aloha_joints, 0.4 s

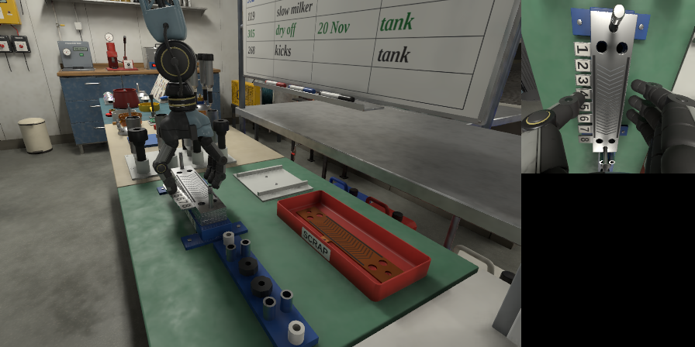R joints -7 63 -7 108 31 9 -19, 651 9 75, 4 -2 -100, 99 -15 4, 77, tips 0 -53 176, 30 47 178, 0 47 178, -30 47 178. Torso joints 749. Base. Camera 386 -614 380, 56 73 -40, 80 -60 1
[-0.123, 1.099, -0.115, 1.884, 0.549, 0.149, -0.323, 0.50, 0.000, -0.053, 0.176, 0.030, 0.047, 0.178, 0.000, 0.047, 0.178, -0.030, 0.047, 0.178, 0.749, 0.000, 0.000, 0.000]

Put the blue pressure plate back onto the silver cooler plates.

[-0.149, 1.006, -0.150, 1.937, 0.553, 0.191, -0.325, 0.69, 0.000, -0.067, 0.176, 0.030, 0.064, 0.178, 0.000, 0.065, 0.178, -0.030, 0.064, 0.178, 0.749, 0.000, 0.000, 0.000]
